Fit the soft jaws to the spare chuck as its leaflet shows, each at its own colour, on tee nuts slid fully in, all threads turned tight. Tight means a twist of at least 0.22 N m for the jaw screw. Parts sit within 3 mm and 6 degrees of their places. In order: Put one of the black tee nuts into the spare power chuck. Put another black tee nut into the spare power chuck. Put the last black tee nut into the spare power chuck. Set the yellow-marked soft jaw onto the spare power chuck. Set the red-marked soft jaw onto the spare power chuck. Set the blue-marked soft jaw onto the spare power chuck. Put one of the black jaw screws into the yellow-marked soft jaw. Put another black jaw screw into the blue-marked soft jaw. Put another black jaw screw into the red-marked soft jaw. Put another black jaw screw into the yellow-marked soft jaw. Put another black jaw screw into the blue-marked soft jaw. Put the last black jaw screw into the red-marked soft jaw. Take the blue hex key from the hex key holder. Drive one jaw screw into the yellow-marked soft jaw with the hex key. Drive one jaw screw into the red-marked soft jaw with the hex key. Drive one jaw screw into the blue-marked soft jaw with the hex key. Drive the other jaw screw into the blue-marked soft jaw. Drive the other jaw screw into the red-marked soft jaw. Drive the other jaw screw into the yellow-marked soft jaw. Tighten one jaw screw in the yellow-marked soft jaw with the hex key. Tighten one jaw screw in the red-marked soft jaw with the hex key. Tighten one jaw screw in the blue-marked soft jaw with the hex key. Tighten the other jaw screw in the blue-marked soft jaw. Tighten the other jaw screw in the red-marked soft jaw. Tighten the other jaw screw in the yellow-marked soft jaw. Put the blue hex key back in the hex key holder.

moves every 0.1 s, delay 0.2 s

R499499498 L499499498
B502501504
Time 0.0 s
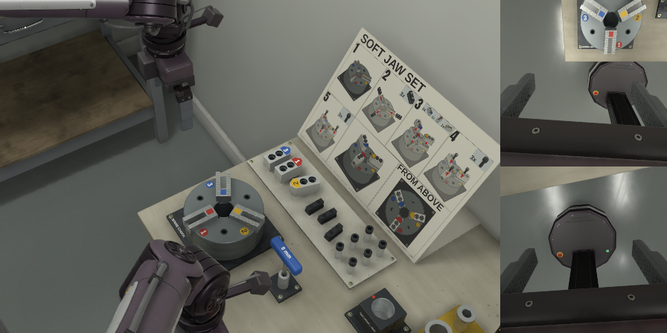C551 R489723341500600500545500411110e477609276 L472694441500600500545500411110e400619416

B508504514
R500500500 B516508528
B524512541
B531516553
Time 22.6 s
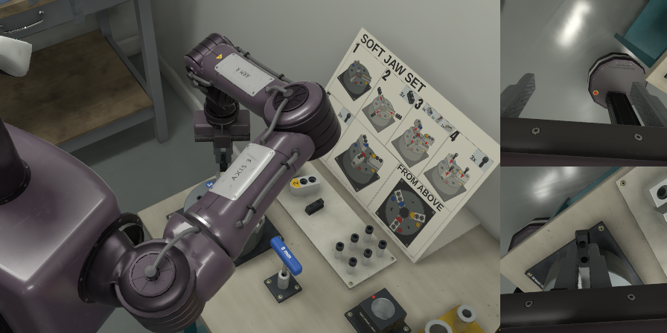C551 R492756462500600500600500504011e523660399 L409694506500600500586500449110e361619446

R500499489
R501499487
R501499485
R501499482
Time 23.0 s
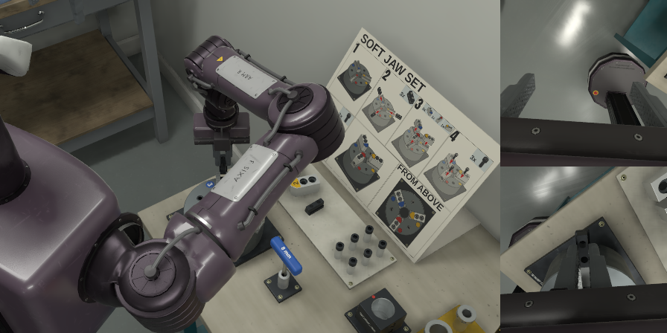C551 R492756460500600500600500503011e525660398 L409694506500600500586500449110e361619446

R501499482
R501499483
R501499486
R501499489
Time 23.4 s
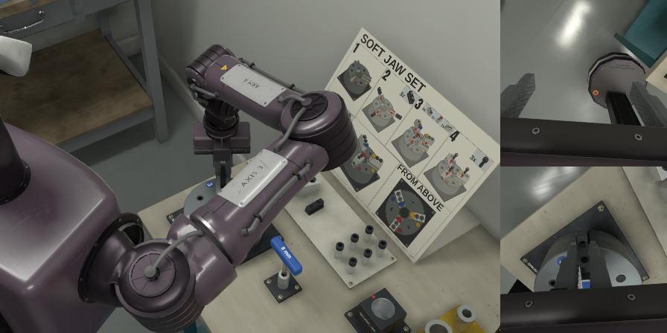C551 R492756453500600500600500504011e529660394 L409694506500600500586500449110e361619446

R500499492
R500499495
hold
hold
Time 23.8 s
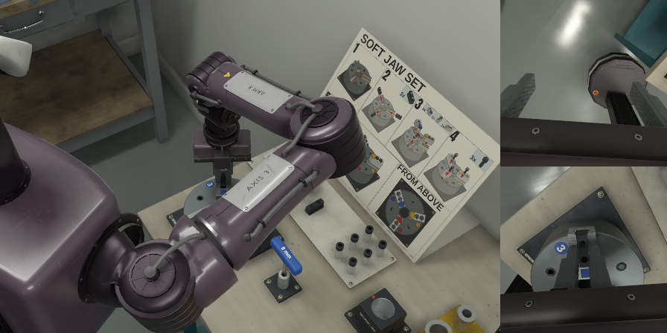C551 R492756448500600500600500504011e532660391 L409694506500600500586500449110e361619446

R501499497500500500515
hold
hold
hold
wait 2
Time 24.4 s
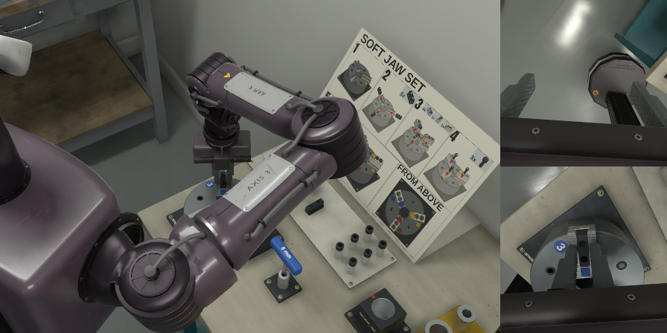C551 R492756448500600500600500504022e532660391 L409694506500600500586500449110e361619446

hold
hold
hold
hold
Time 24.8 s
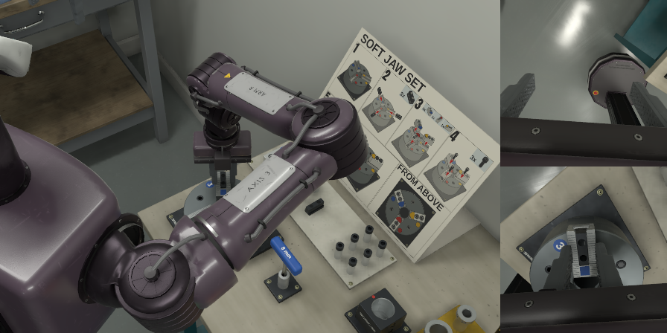C551 R493756448500600500600500504026e532660391 L409694506500600500586500449110e361619446

hold
hold
R499500499
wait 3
R500490498
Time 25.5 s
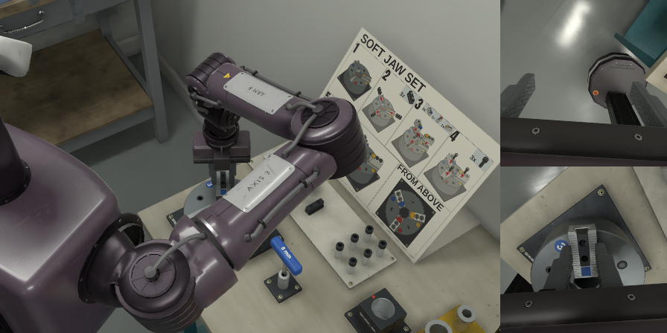C551 R492756448500600500600500504026e532660391 L409694506500600500586500449110e361619446

R502481498500498500500e498488498
R510484498500488500500e500486495
R520491497500476500500
R532496497500462500500
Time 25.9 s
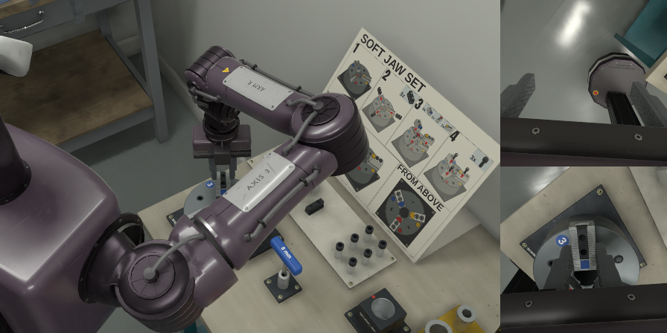C551 R493751448500600500600500508026e532657390 L409694506500600500586500449110e361619446

R541499496500450500500
R545500496500445500500e505487486
R545501496500444500500e502486489
R544508496500444500500e502492492
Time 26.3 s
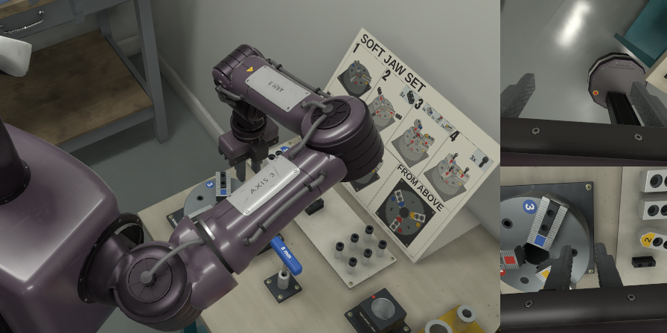C551 R508750447500600500576500565026e535652384 L409694506500600500586500449110e361619446

R543517496500445500500e501499498
R544526497501445500500e500504503
R542531497501446500500e500509506
R534526496501456499500e503516505
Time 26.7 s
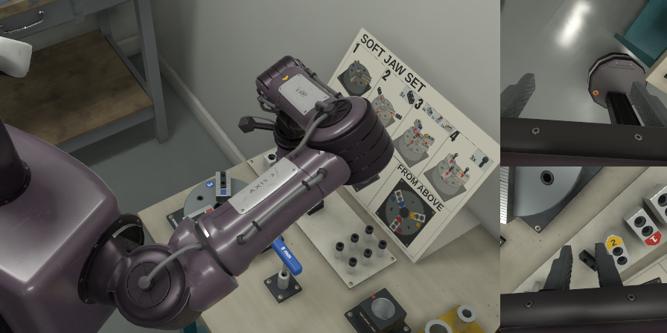C551 R528755446500600500501500600026e536648380 L409694506500600500586500449110e361619446

R524517497500469499500e506519501
R513508497500483499500e504513501
Re501506502
hold
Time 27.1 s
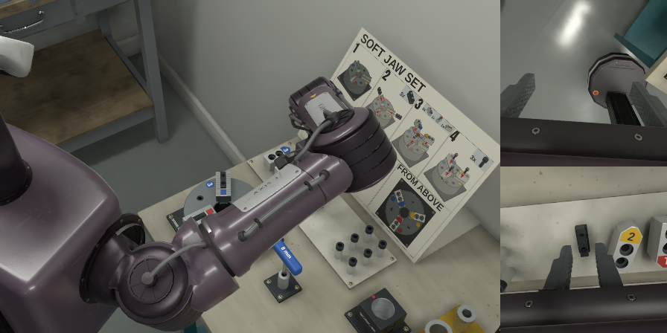C551 R541766445500600499445500584026e538654381 L410694506500600500586500449110e361620446

hold
hold
hold
R500507499e501510503
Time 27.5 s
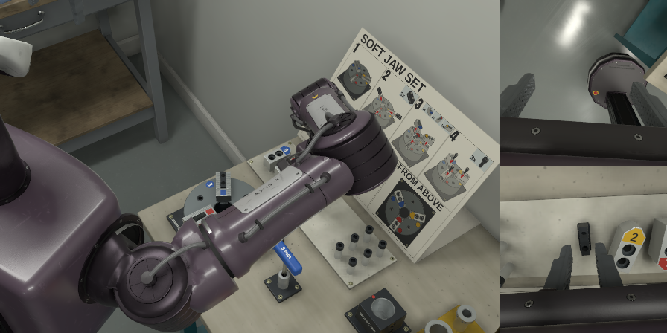C551 R542766445501600500443500582026e539655380 L409694506500600500586500449110e361619446

R499514499e503518503
R499514499e503519503
R500511499
R500508499
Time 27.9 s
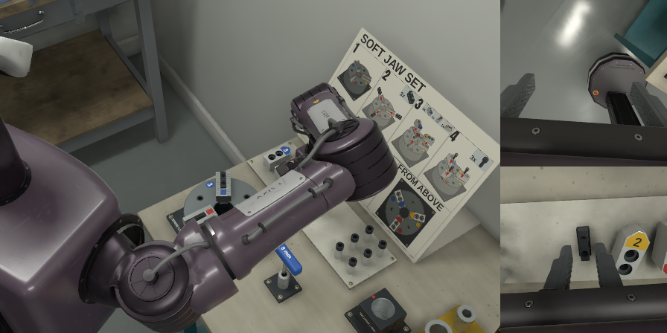C551 R541770445500600500443500582026e540659381 L409694506500600500586500449110e361620446

R499504499e500510503
Re501508501
hold
hold
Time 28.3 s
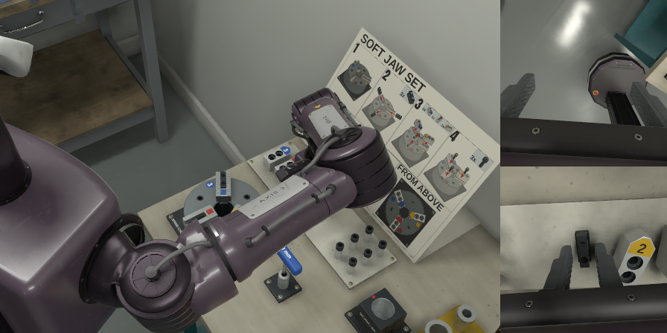C551 R541773445501600500443501582026e540663381 L409694506500600500586500449110e361620446

R500500499500500501474
hold
hold
hold
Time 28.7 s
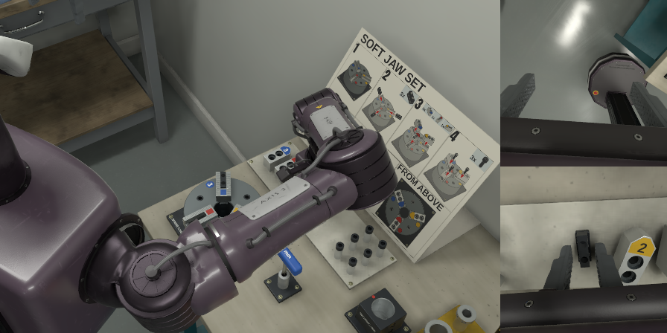C551 R542773445500600500443500582026e541663381 L409694506500600500586500449110e361619446

hold
hold
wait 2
R500488498
R499476498e503496494
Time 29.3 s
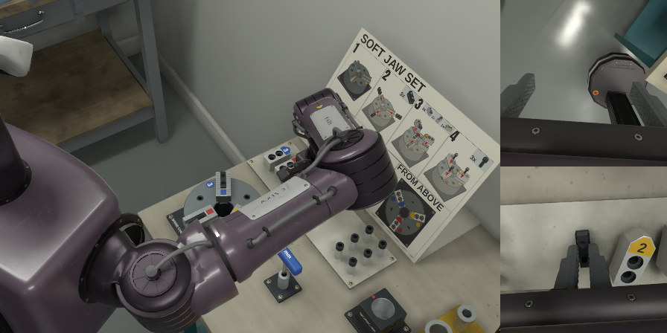C551 R542773445500600500443500582011e541664381 L409694506500600500586500449110e361619446

R494463497e506496488
R488455494e504489488
R472456489e501480489
R455464483500501500500e499479490
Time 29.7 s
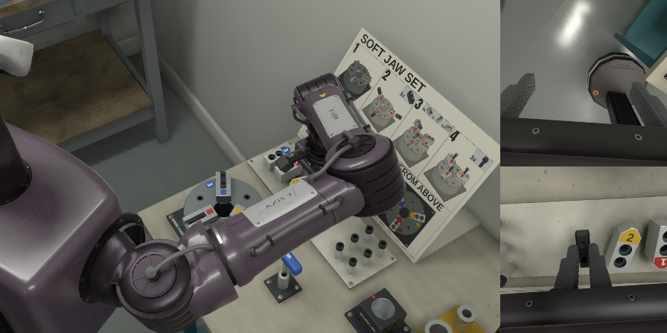C551 R540761444500600500444500583011e543661377 L409694506500600500586500449110e361619446

R444479478e499487494
R438492475e498496501
R436498474499501500500e496499508
R436500474e493501515
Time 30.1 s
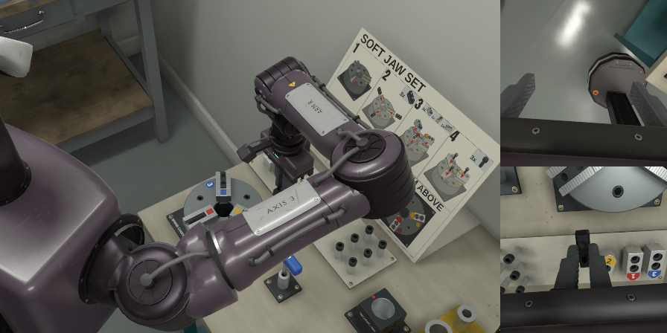C551 R520748437500600501444500583011e543653371 L409694506500600500586500449110e361619446

R435500475500501501500e489499520
R435500475500501501500e482489525
R438500475500501501500e476488529
R444500477500501501500
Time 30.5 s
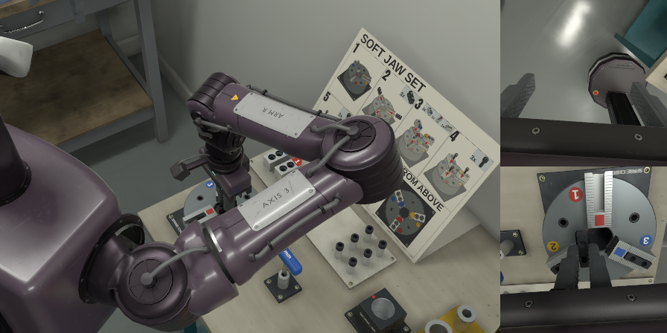C551 R491748426501600500446500584011e541653376 L409694506500600500586500449110e361619446

R459499483
R475500489
R489506494
R497512498500501500500
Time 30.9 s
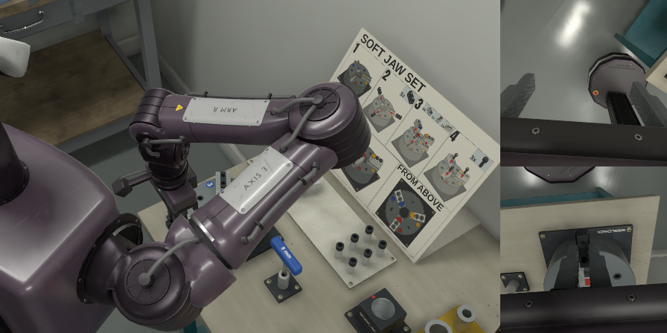C551 R470748418500600500446500584011e531650388 L409694506500600500586500449110e361619446

R500516499500501500500
R500516499
R500510499
hold
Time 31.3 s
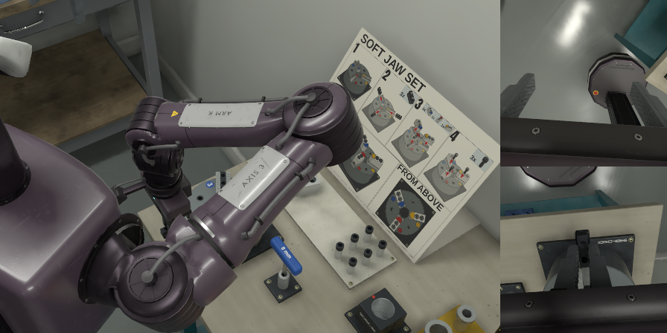C551 R468754417500600500447500585011e529653391 L409694506500600500586500449110e362619446

hold
R501499498
hold
hold
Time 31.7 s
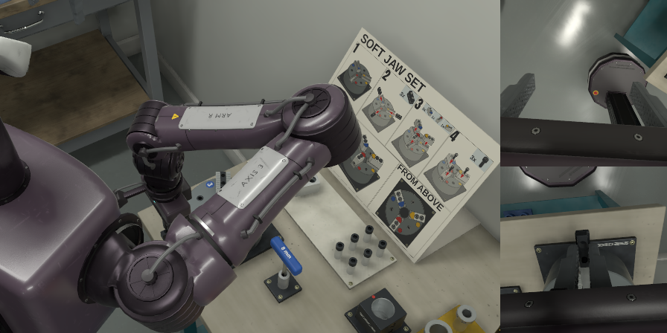C551 R468756417500600500447500585011e529655392 L409694506500600500586500449110e361619446

R503499501
R507499502
R509499503
R510499504
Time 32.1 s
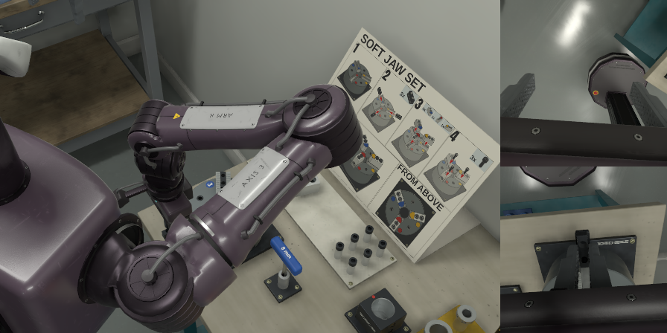C551 R469756418500600500447500585011e530654392 L409694506500600500586500449110e361619446

R511499506
R514499508
R515499508e504496494
R514499507
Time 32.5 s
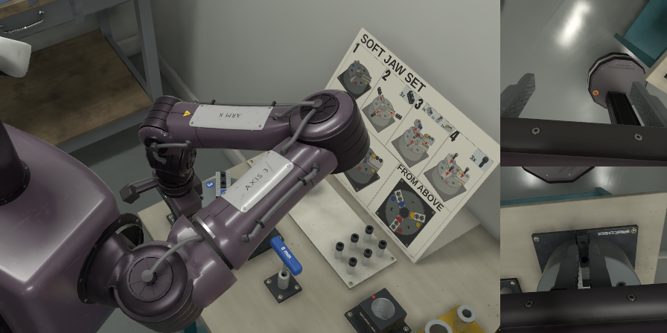C551 R473756420500600500447500585011e532655389 L409694506500600500586500449110e361620446

R511499505
R508499503
R505499502
R503498501
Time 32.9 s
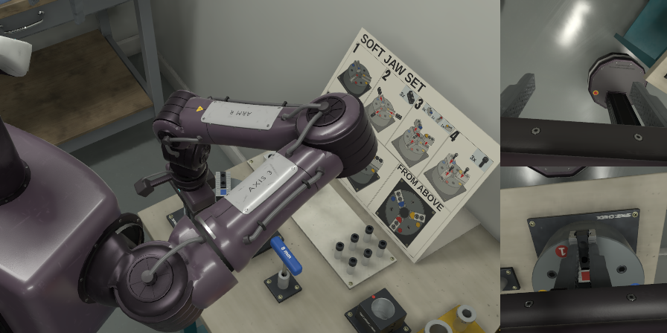C551 R479756424500600500447500585011e534653387 L409694506500600500586500449110e361619446

hold
hold
R500499499
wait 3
R500499498500500500515
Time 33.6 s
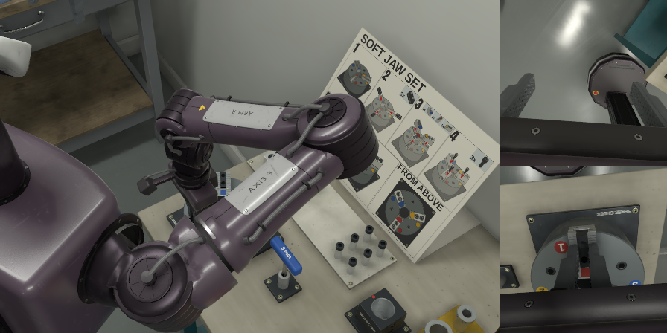C551 R480756424500600500447500585011e534653387 L409694506500600500586500449110e361619446

hold
hold
hold
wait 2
R501500499
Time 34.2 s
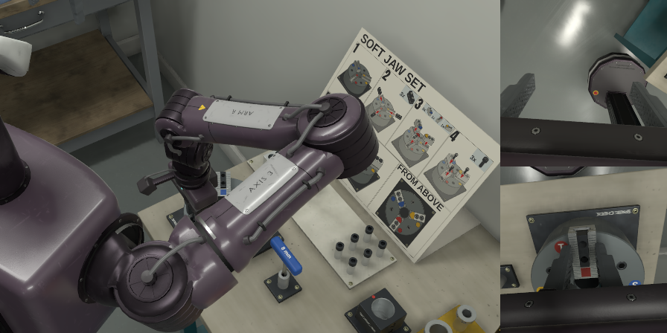C551 R480756424500600500447500585026e534653387 L409694506500600500586500449110e361619446

hold
hold
R501490499500500500510
R503482501
R512484506500501500500
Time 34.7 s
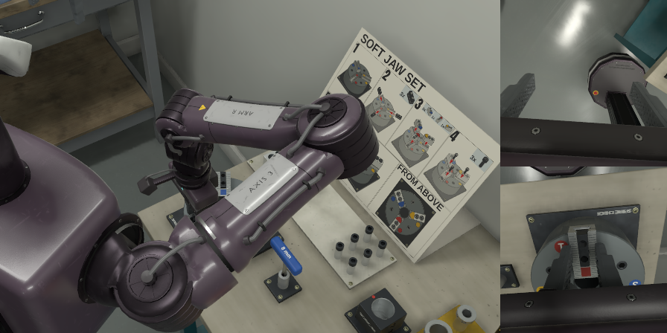C551 R480756424500600500447500585026e534653386 L409694506500600500586500449110e361619446

R524491512500503500500
R537496520500506500500
R548499527500507500500
R553500530500507500500e504502495
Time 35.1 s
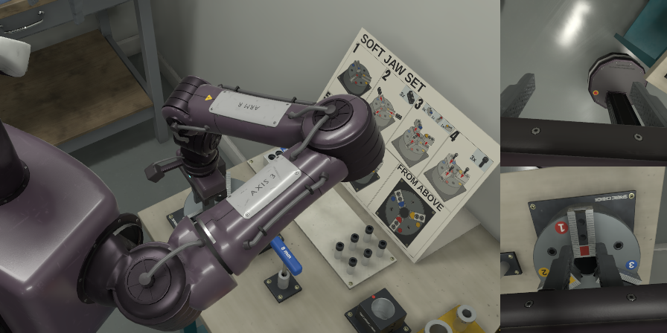C551 R485750428500600500449500586034e536651383 L409694506500600500586500449110e361619446

R554501530500508500500e501501499
R554503531501508500500e498504505
R553508531501508500500
R551522529500507499500
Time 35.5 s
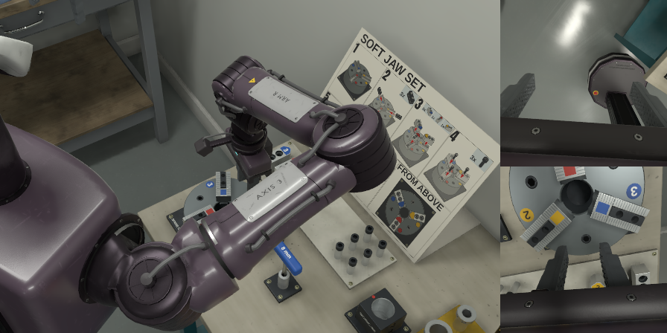C551 R508750441500600499459501591036e538651380 L410694506500600500586500449110e361619446

R547533527500506499500
R534531520501505499500
R520522511501503499500
R508511503
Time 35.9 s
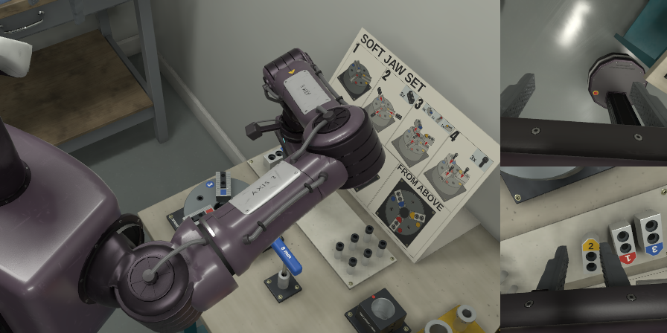C551 R531759455500600499469501595036e536659386 L409694506500600500586500449110e361619446

R501503499
R499499499501500500500
hold
hold
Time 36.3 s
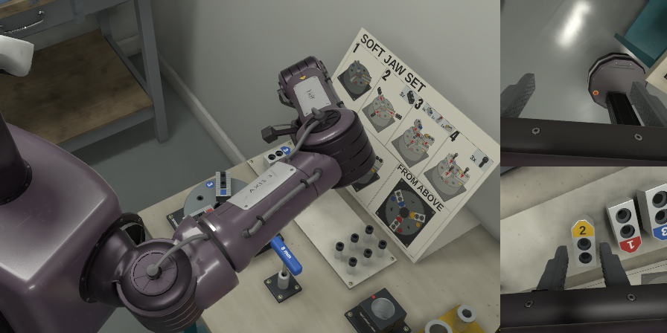C551 R536765458500600499472501596036e534663389 L409694506500600500586500449110e361619446

R500500499
R500500499
hold
hold
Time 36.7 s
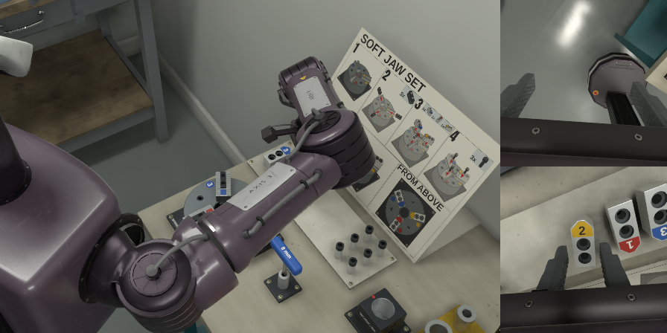C551 R536765458500600500472500596036e534663389 L409694506500600500586500449110e361619446

R499507499
R499514499
R500515498
R500511498
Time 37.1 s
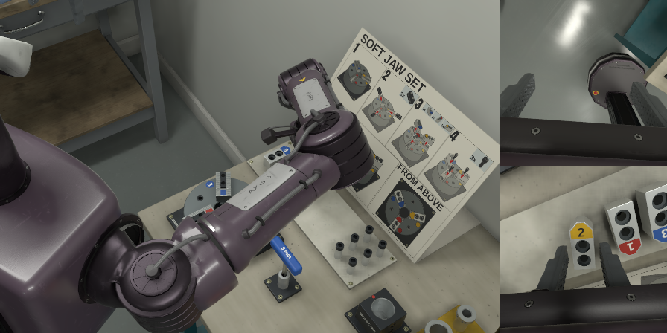C551 R536768458500600500472500596036e534664390 L409694506500600500586500449110e361619446

R500507498
R500504499
hold
hold
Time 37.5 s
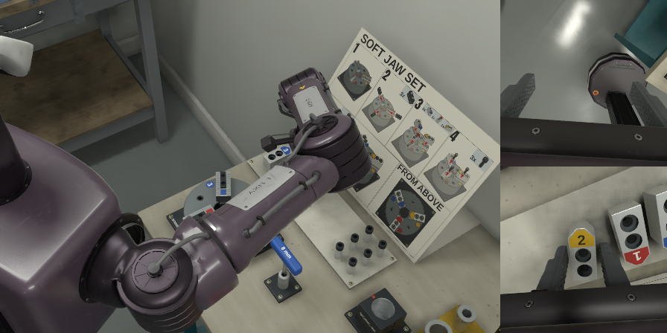C551 R536772458500600500472500596036e534667391 L409694506500600500586500449110e361619446

R500499498500500500464
hold
hold
hold
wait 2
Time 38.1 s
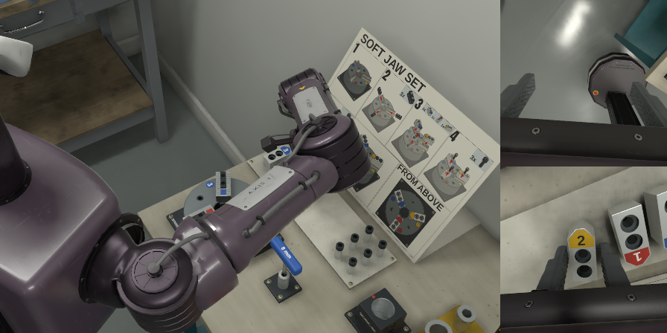C551 R536773458500600500472500596036e534668391 L409694506500600500586500449110e361619446

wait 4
R499499498
hold
hold
hold
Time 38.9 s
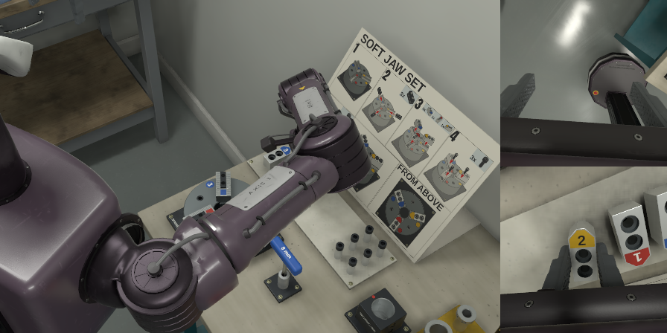C551 R536773458500600500472500596028e534668391 L409694506500600500586500449110e361619446

R500488498
R500475498
R498462497500502500500
R494455493500504500500
R485456483500511500500
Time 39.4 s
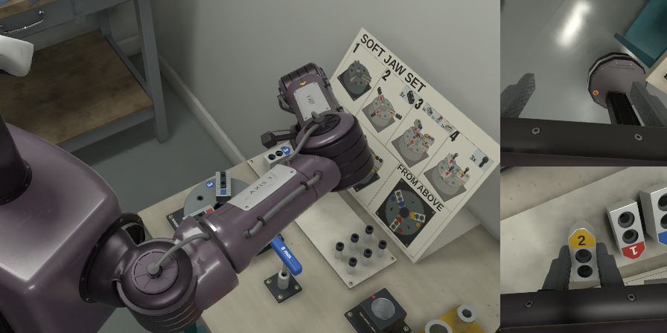C551 R536767458500600500472500596028e534665390 L409694506500600500586500449110e361619446

R473464471500519500500
R462479460500526500500
R455492453500531501500e512494476
R455499453499532501500e508493481
